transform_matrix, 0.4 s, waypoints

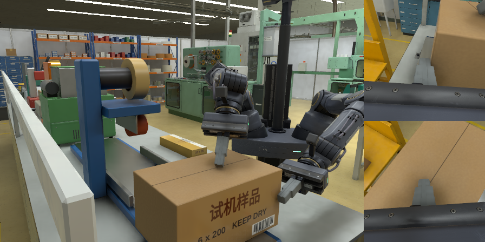R 806 -255 198, 62 -9 -78, -13 -99 1, 0. L 796 -102 116, 76 -58 -29, -61 -80 0, 0. Camera 1423 -226 431, -96 -19 -21, -19 98 0
right matrix: 0.771 -0.128 0.624 0.806 -0.091 -0.992 -0.091 -0.255 0.631 0.013 -0.776 0.198; gripper: 0.000
left matrix: 0.227 -0.606 0.762 0.796 -0.175 -0.795 -0.580 -0.102 0.958 -0.001 -0.286 0.116; gripper: 0.000

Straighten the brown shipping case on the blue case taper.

right matrix: 0.773 -0.132 0.621 0.805 -0.096 -0.991 -0.092 -0.260 0.628 0.012 -0.778 0.196; gripper: 0.010
left matrix: 0.225 -0.617 0.754 0.780 -0.180 -0.787 -0.590 -0.109 0.958 -0.002 -0.288 0.115
